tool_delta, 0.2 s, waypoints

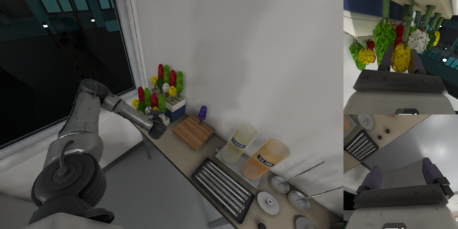R 439 295 -107, 0 100 0, 41 0 -91, 94. L -98 533 554, -15 21 97, -99 0 -15, 37. Base. Head 66 45. Camera 696, 0 71 71, 100 0 0

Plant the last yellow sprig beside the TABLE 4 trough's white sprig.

R500500500 L504501501500500500491 B500500500
